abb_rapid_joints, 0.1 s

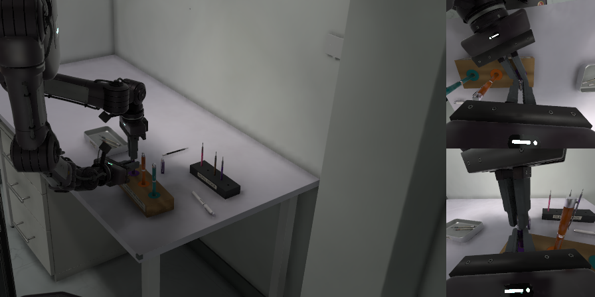R joints 1 2 -80 53 39 19 -156, 323 163 75, 72 66 -21, 68 -74 0, 9. L joints -15 0 -23 102 73 -84 144, 323 163 111, 0 0 -100, -25 97 0, 9. Torso joints 900. Base. Camera 204 -1386 998, 22 85 -48, 97 -22 6
T_ROB_R: MoveAbsJ [0.7,2.1,-79.8,52.8,38.5,18.9,-155.6], vmax, fine, tool0;
T_ROB_R: g_MoveTo 9.5;
T_ROB_L: MoveAbsJ [-14.7,0.2,-23.3,102.1,73.0,-84.3,144.3], vmax, fine, tool0;
T_ROB_L: g_MoveTo 8.6;
Set_torso [900.0];
Set_base [0.0,0.0,0.0];

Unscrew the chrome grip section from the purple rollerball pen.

T_ROB_R: MoveAbsJ [0.7,2.1,-79.8,52.8,38.6,19.0,-155.5], vmax, fine, tool0;
T_ROB_R: g_MoveTo 0.0;
T_ROB_L: MoveAbsJ [-14.6,0.4,-23.5,102.1,73.1,-84.6,144.1], vmax, fine, tool0;
T_ROB_L: g_MoveTo 23.6;
Set_base [-0.1,-0.2,0.0];
